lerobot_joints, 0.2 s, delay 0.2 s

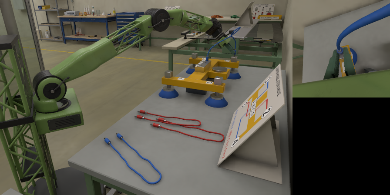R joints -8 64 42 -46 58 80, 1248 24 165, 44 -55 -71, -79 -61 -2, 14. Torso joints 570. Base. Camera 107 -1152 533, 34 85 -40, 92 -39 -4
{"j1.pos": -8.2, "j2.pos": 63.6, "j3.pos": 41.9, "j4.pos": -45.6, "j5.pos": 57.8, "j6.pos": 80.5, "grip.pos": 14, "t1.pos": 569.8, "forward.pos": 0.0, "left.pos": 0.0, "turn_left.pos": 0.0}

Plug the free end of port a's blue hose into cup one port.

{"j1.pos": -7.9, "j2.pos": 63.8, "j3.pos": 40.0, "j4.pos": -42.3, "j5.pos": 59.5, "j6.pos": 76.3, "grip.pos": 0, "t1.pos": 569.5, "forward.pos": 0.1, "left.pos": 0.0, "turn_left.pos": 0.0}
